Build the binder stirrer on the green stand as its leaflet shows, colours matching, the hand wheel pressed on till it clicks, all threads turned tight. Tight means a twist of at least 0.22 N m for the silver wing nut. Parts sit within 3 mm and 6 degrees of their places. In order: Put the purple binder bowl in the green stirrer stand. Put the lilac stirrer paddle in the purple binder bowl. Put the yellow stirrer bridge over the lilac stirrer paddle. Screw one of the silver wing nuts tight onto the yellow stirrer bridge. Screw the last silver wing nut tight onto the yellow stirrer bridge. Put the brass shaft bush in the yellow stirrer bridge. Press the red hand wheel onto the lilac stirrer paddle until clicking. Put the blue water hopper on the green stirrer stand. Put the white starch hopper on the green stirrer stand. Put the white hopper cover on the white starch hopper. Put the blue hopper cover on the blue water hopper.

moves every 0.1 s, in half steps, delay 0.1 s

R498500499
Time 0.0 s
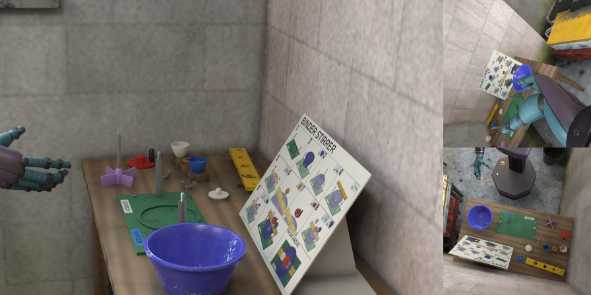C519 R420612564548509587578542453096t515488623i521606624m504606625r487607622l472604602e350518557

hold
Ri501500500r500489501l500498501
Ri502500500m501500500r500458494l502476507
Rm502500500r502436467l506446496
Rm502500500r503448447l507438468
Ri501500500r502475456l504461454
Rl502488462
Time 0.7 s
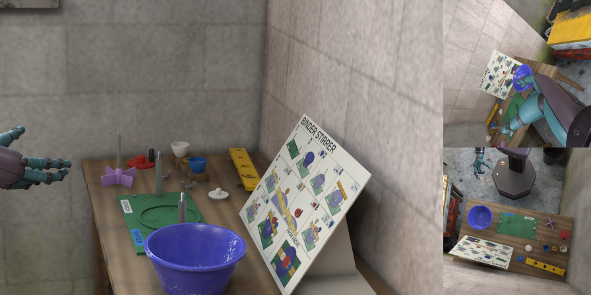C519 R420612564548509587578542453096t515488623i523606624m506606625r490540581l478542588e350518557

hold
Rr500501495l501500494
Rr500500498l500500498 B503503503
Rr500500498l500500499 B509511512
Rr500500498 B518522525
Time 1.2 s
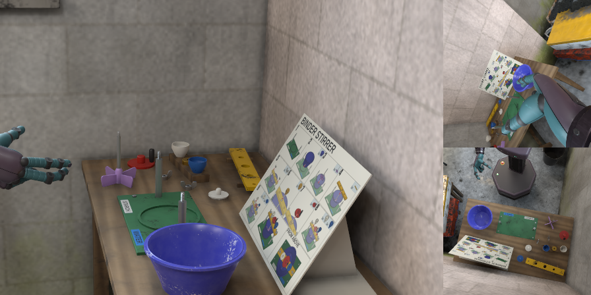C519 R420612565547509588578542454096t515488623i524605624m506606625r490540568l479539560e351518559

Rr500500498 B526532537
B532541546
Rr500501499 B536547552
B539549555
B539549555
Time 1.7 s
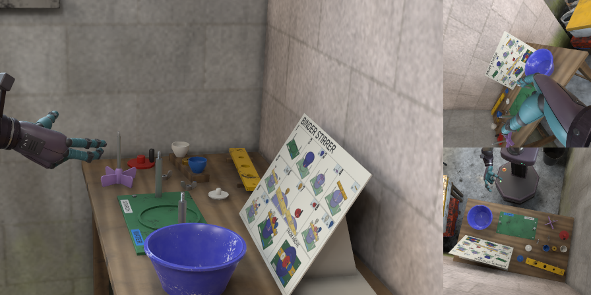C519 R434612603533509594584542466096t515488623i524605624m506606625r490540566l479539560e367518588

B536546552
B531541546
B526533537
B519523526
B510512514
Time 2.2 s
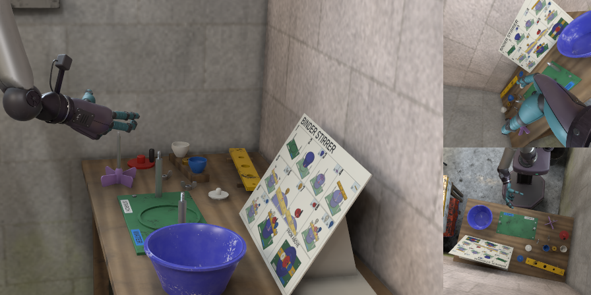C519 R441612646517509598589542481096t515488623i524605624m506606625r490540566l479539560e377518617

hold
hold
hold
hold
hold
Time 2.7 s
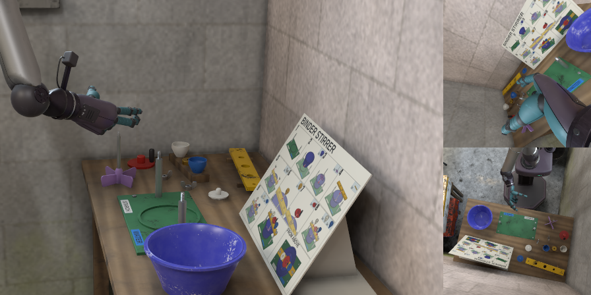C519 R441612649516509598589542482096t515488623i524605624m506606625r490540566l479539560e378518618

hold
hold
R498500499
R498510499e500510500
R498526499e500528500
R500546500e505544498
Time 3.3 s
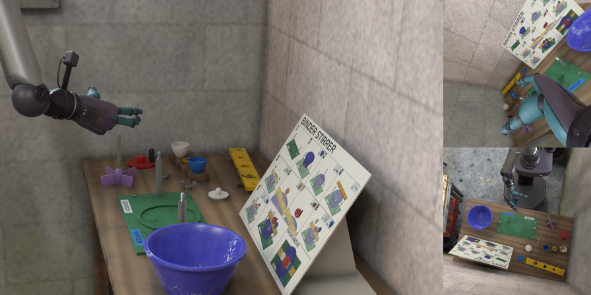C519 R441613649516509598589542482096t515488623i524605624m506606625r490540566l479539560e378519618

R500560500e513556495
R500562500e513558495
R499558497e508556497
R499554497e503554499
R498548499e492550503
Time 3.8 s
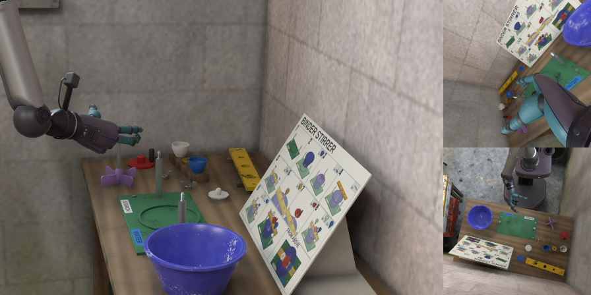C519 R442625649516509598589542482096t515488623i524605624m506606625r490540566l479539560e380531617

R498534499e480544508
Re481526506
hold
hold
R500502500
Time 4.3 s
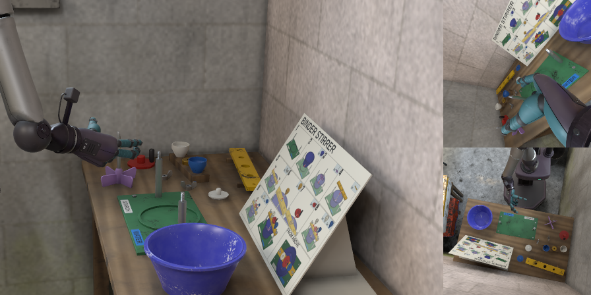C519 R441631649516509598589542482096t515488623i524605624m506606625r490540566l479539560e378536618

hold
hold
hold
R499500497498500499500
R501502489494500495500
R505506480486502489500
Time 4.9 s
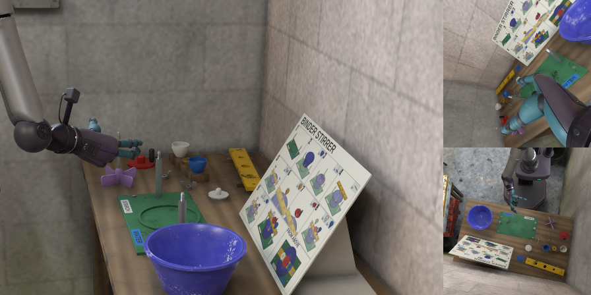C519 R442631649516509598589542482096t515488623i524605624m506606625r490540566l479539560e378536618

R510510467476504481500e505502509
R512514452464504474500e508502515
R515516438453506468500e508502520
R516516426442506463500e510500520
R516516412433506460500e510500520
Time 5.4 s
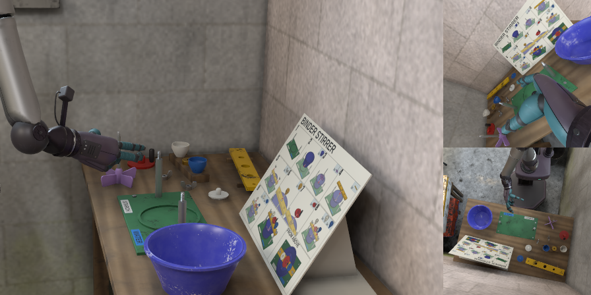C519 R444635640522529593594521472096t515488623i524605624m506606625r490540566l479539560e379537620

R515516401424504460500e511502523
R512512393418504462500e510502525
R510508389413504464500e508502529
R505502385412504466500e507502528
R502496385412502470500e505502527
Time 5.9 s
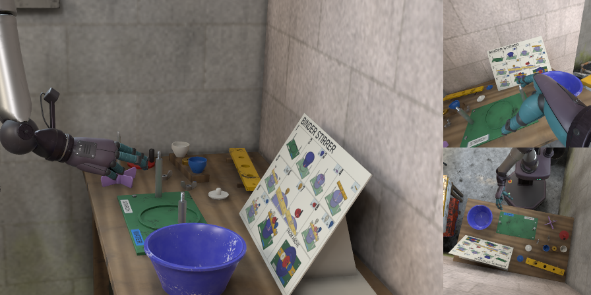C519 R448639617538567564592475471096t515488623i524605624m506606625r490540566l479539560e381537626

R498488390414502476500e503502526
R496484398420502481500e503500526
R493482410429502485500e503500521
R490482424441502489500e502502519
R491482440454502493500e499500515
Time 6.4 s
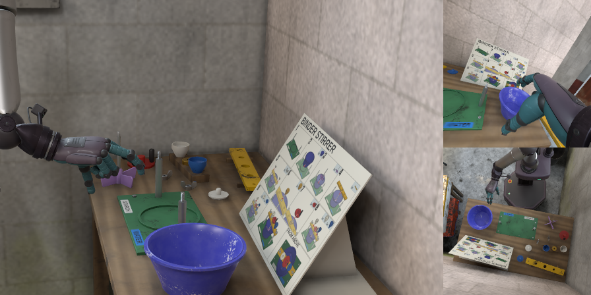C519 R449637593552584517586449493096t515488623i524605624m506606625r490540566l479539560e382537631

R492486461469502496500e499500511
R497492479481502497500e500500504
Re501500503
R499500497
hold
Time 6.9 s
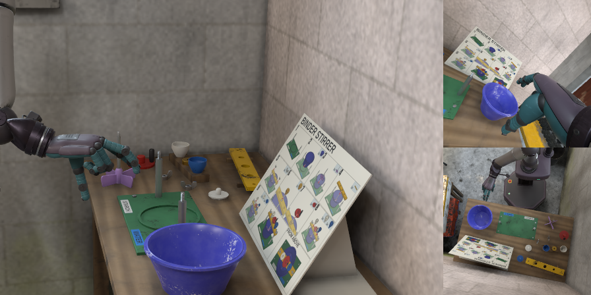C519 R448635585554584501584446502096t515488623i524605624m506606625r490540566l479539560e382537632

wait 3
R498498499
hold
hold
R498500499
hold
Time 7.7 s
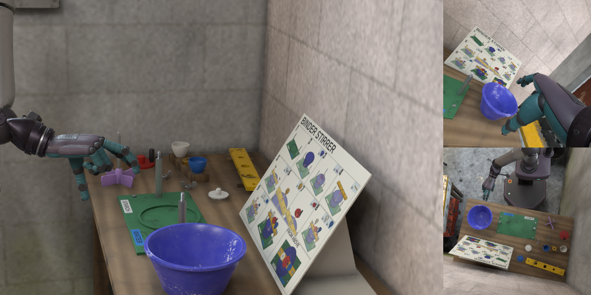C519 R448635585554584501584446502096t515488623i524605624m506606625r490540566l479539560e382537632

hold
R517518493t500506501i500491501m500493500
R537540487t500512501i500485501m500488500
R561568481t500513501i500486501m500488500
R571586477503498499500t500513500i500489500m500488500
R566592479t500512500i500489500m500488500
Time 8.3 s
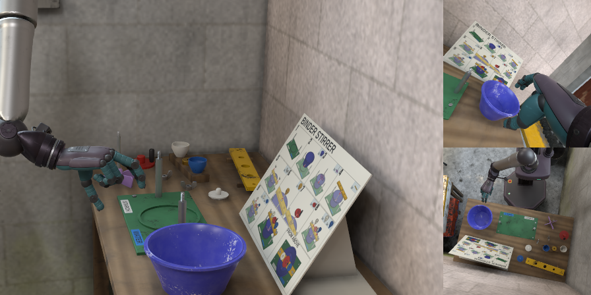C519 R456644583554584501584446502074t515502624i524589626m506593625r490540566l479539560e402546631

R551590483t500513500i500490500m500488500
R532574489t500513500i500489500m500488500
R518558495t500511500i500488500m500488500
R507534499t500510500i500495500m500489500
Rt500502500i500495500m500495500
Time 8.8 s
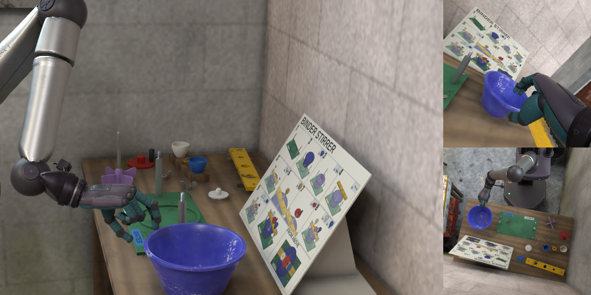C519 R464659581554584502584446502039t515519624i524572626m506574625r490540566l479539560e419561626

Rt500502500m500496500
Rt500501500
Rt501512497i499493498m500493498r500500498l500500498
Rt500505499i500497499m500498499r501500500l501500500
R503506499t500500501i500501500m500501500r500500501
